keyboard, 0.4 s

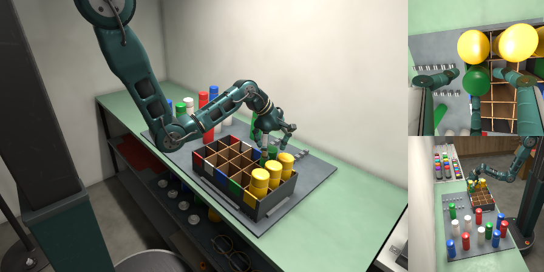R 231 462 669, 17 99 0, -98 17 -7, 72, tips 0 -45 152, 38 22 153, -38 22 153. Base. Camera 632, 0 52 85, 100 0 0

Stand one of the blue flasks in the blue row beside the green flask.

> a48 r37 w32 q4 j1 z4
